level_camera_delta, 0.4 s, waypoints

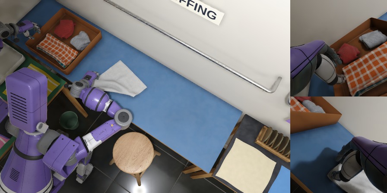R -315 1326 609, 5 99 16, 34 -17 92, 30, tips 15 24 124, 21 69 125, 4 70 125, -12 70 122. L -651 1198 854, 9 99 12, -56 14 -82, 30, tips 15 -24 124, 21 -70 125, 4 -69 125, -13 -70 122. Base. Camera 2126, 1 93 35, 100 -1 0

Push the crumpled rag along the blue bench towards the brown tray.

R519471493496508501513t500492500i500503500m500502500r500502500 L543496481500503501504t500502500i500498500m500497500r500498500 B500500500
